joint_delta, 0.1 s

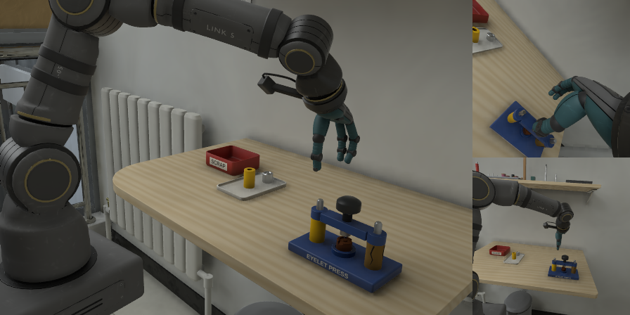R joints 11 15 -48 95 47 57 -70, 402 -310 1023, 0 0 -100, 99 -12 0, 60, tips 13 3 104, 18 75 106, 3 76 105. Torso joints 495. Base. Camera -236 -632 1255, 73 60 -32, 64 -77 2

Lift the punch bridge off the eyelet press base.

R582578516449570532439499t500500501i500500500m500501500 B500500500
